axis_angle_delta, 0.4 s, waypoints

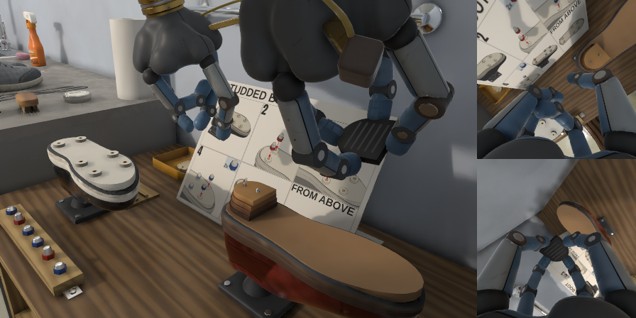R 621 -398 319, 53 -19 -83, 13 98 -15, 45, tips 0 -32 178, 31 0 178, 0 33 179, -32 0 178. L 693 -113 248, 27 -12 -95, -9 -99 10, 65, tips 0 43 179, -6 0 165, 0 -42 179, 26 0 114. Camera 284 -515 434, 72 58 -39, 63 -77 2

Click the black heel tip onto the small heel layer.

right position: 2.6 8.9 -3.5; rotation: 0.34 0.94 0.03 16.3; gripper: 3.0; thumb: -0.2 2.5 -1.4; index: -2.8 -0.4 -1.5; middle: -1.0 -4.2 -2.8; ring: 4.3 0.6 -3.0
left position: 0.7 5.6 1.6; rotation: -0.40 -0.92 0.03 16.1; thumb: 0.0 0.0 -0.1; index: 0.0 0.0 0.0; middle: 0.0 -0.1 0.1; ring: 0.0 0.0 0.0
